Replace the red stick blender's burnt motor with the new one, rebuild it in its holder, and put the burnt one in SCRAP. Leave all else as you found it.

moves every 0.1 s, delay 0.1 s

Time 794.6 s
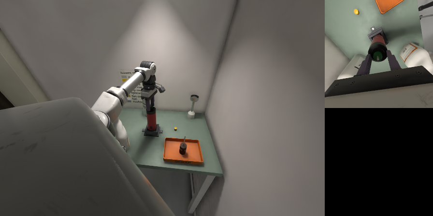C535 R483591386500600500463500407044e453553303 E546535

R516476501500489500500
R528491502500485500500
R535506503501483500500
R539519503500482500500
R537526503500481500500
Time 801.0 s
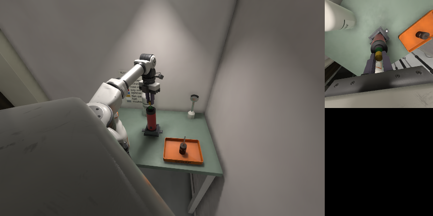C535 R483584386500600500583500445020e456547302 E546535

hold
hold
R500503500
R500507500
R500509500
R501509499
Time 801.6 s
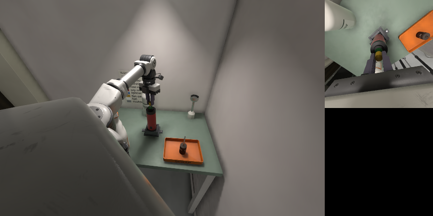C535 R483586386500600500583500445020e455547302 E546535

R501509499
R500513500
R500516501
R500518501
hold
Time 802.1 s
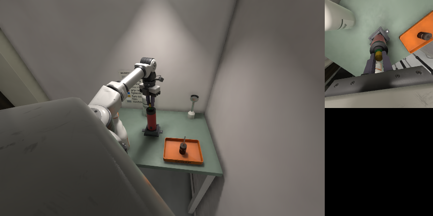C535 R483588386500600501583500445020e454549302 E546535

hold
hold
R500507500
R500502500
hold
R501501499
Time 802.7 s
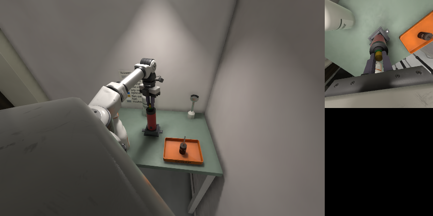C535 R483589386500600500583500445020e454549302 E546535

R501501499500500500500
hold
hold
R500501500500500500519
hold
hold
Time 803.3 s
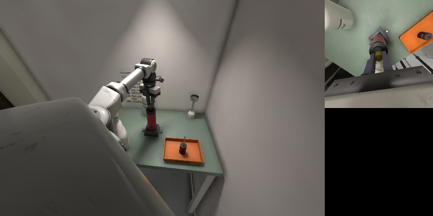C535 R483589386500600500583500445020e454549302 E546535

hold
hold
hold
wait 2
R500494500
R500487500
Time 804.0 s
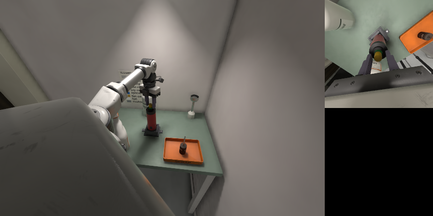C535 R483589386500600500583500445039e454549302 E546535

R500484500
R500487500
R500492500
hold
hold
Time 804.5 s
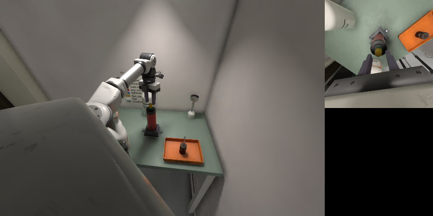C535 R483583385500600500583500445039e456546302 E546535

hold
R500501500500500500462
hold
R500500500
hold
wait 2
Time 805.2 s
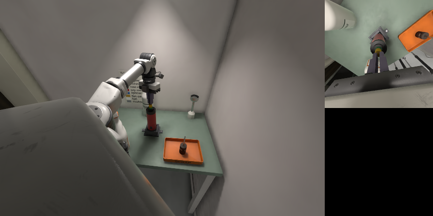C535 R483583385500600500583500445000e456546302 E546535

hold
hold
R500504500
R500508500
R500511500
R499511500
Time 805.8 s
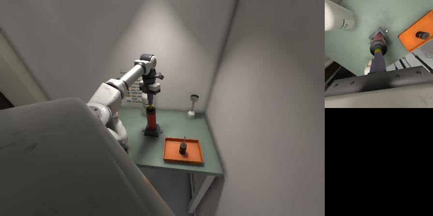C535 R483584385500600500583500445000e455547302 E546535

R499515501
R499518501
R499519501
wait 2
R499513501
R499507501
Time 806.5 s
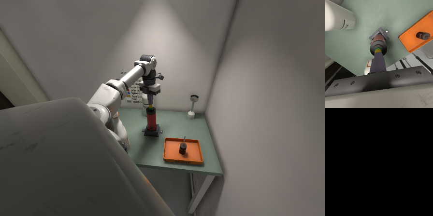C535 R483585386500600502583501445000e455547302 E546535

R499502501
R499497501
R500496500
hold
hold
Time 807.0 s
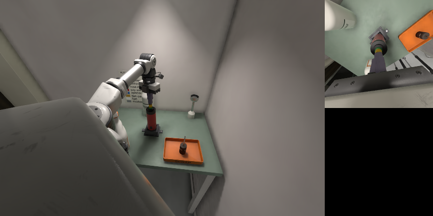C535 R483583386500600500583500445000e455546302 E546535

hold
R507491504502499499540
R517482508504497497540
R534482513508496495540
R547490518510494494540
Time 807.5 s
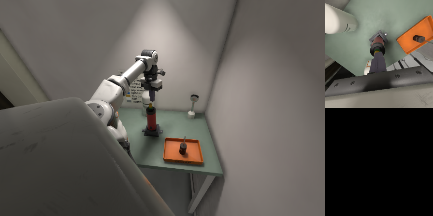C535 R488579387502600504585500447006e457545303 E546535

R555498521511494494540
R558502522511494494540
R558506522512494494538
R558507522512493494500
R556509522512493495500
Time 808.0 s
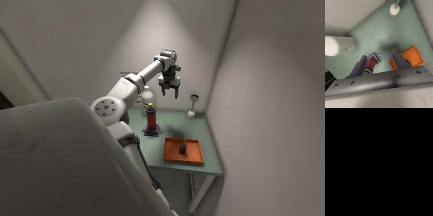C535 R516578398511597524590500457078e464545308 E546535

R556509522512494495500
R555510523512494495500
R555510524513494495500
R553511526513493496500
R550511529513494496500
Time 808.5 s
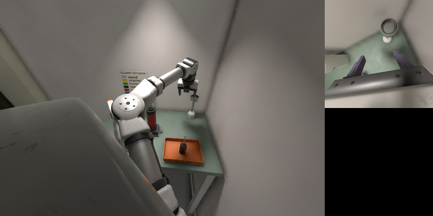C535 R544583409515588544595500467080e475547316 E546535

R541512535510495497500
R530511539508496498500
R518510537
R509507530
R502505518501500500500
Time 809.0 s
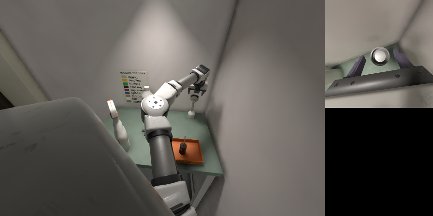C535 R561589426515581556597500474080e493552324 E546535

hold
hold
hold
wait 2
R500509500
R501519500
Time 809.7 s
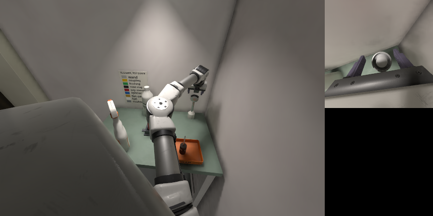C535 R561590429515581557597500474080e497554325 E546535

R501527500
R501527500
R501522499
R500516500
R500508500
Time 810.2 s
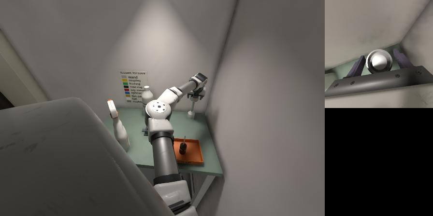C535 R562601429515581557597500474080e495559326 E546535

hold
hold
hold
R500500500500500500474
hold
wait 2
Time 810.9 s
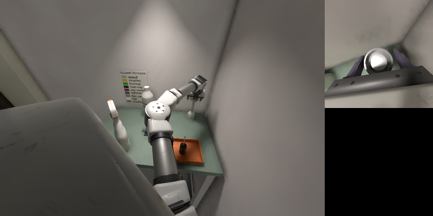C535 R562603429515581557597500474080e495560326 E546535

hold
hold
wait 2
R499485500500498500490
R498470499500495500500
R494453494500491500500
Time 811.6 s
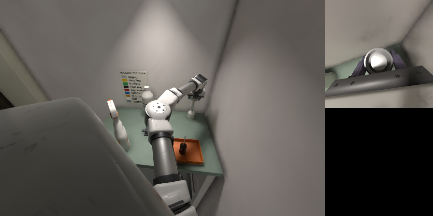C535 R561600429514581557597500476062e495559326 E546535

R489447488500487500500
R482445482501485500500
R477449477500485500500e488477489
R472454473500485500500e481491492
R468458471500484500500e479498494
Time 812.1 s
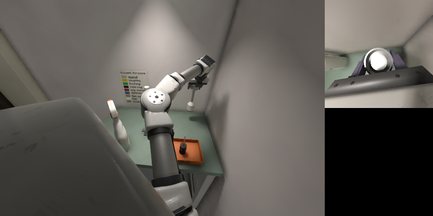C535 R554574421501581559600500498062e494546322 E546535

R464462470500484500500e477499493
R460464470500485500500e476496491
R456468470500485500500
R454471471500485500500
R451474472500484500500
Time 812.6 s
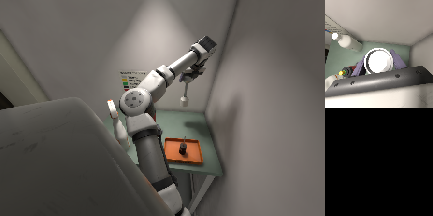C535 R534556406485581557597500525062e482543317 E546535

R449476474499484500500e476496486
R447478476499485500500e477505490
R445481479499485500500e478509491
R442484482500484501500e478503488
R441486485500484500500e479503488
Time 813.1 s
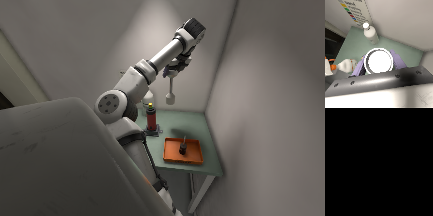C535 R507544394471581551587500550062e469541309 E546535

R440489488500485500500e480502487
R443494491500486500500
R456503494500489501500
R472511497500493500500
R487519499e488505493
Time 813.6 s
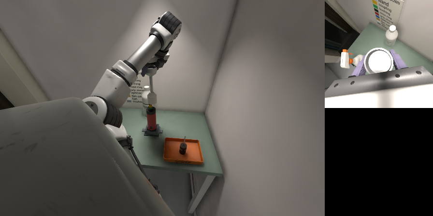C535 R481542389460581543573500568062e460542303 E546535

R495521500e490501492
R500514499e494498494
R501505499500500500500
hold
hold
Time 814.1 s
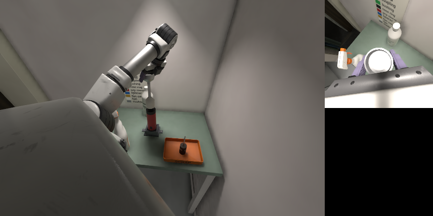C535 R479548389459581542572500570062e455543300 E546535

R500504500
R500509500
R500511500
R501509500
R501505500
R500505501
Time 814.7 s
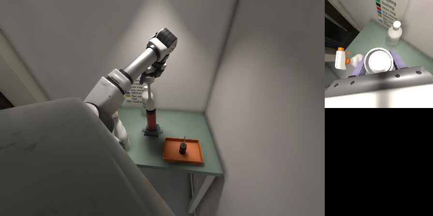C535 R479551389459581543572500570062e454545300 E546535

hold
hold
R501502501499500500500
R501499501
R500497500
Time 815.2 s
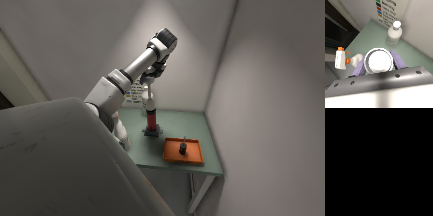C535 R479551389459581542572500570062e454545300 E546535

R500497499
R500501499
R500506499
R500506500
hold
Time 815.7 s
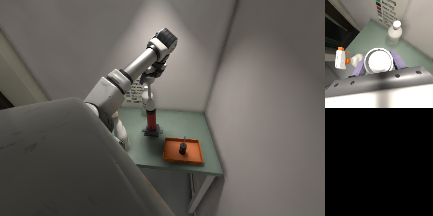C535 R479551389459581543572499570062e454545300 E546535

hold
R500501501
R500499501
R500497501
R499497500
R499501500
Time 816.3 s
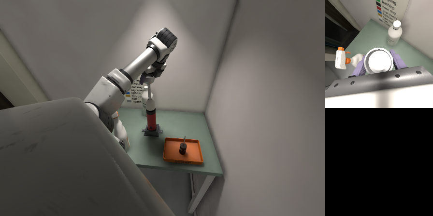C535 R479551389459581542572500570062e454545300 E546535

R500506500
R500506500
hold
hold
hold
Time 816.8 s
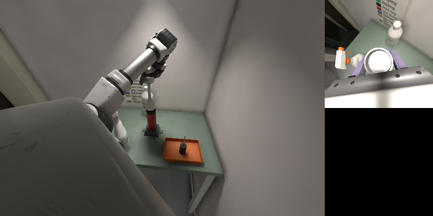C535 R479551389459581543572499570062e454545300 E546535

R500502501
R500499501
R500498501
hold
R500501500
R500505500
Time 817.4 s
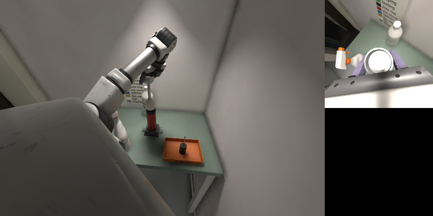C535 R479551389459581542572500570062e454544300 E546535

R500505500
hold
R500505501
hold
R500504501
R500502501
R500499501
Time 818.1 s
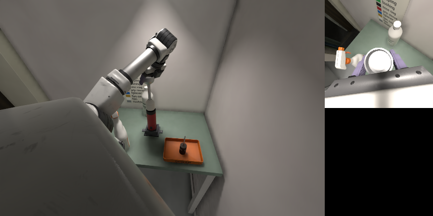C535 R479551389459581543572499570062e454545300 E546535

R500498501
hold
R500501500
R501505500
R500505500
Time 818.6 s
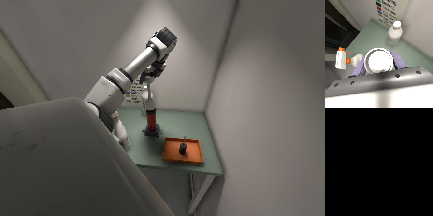C535 R479551389459581542572500570062e454545300 E546535

hold
R500505501
hold
R500504501
R500502501
R500499501
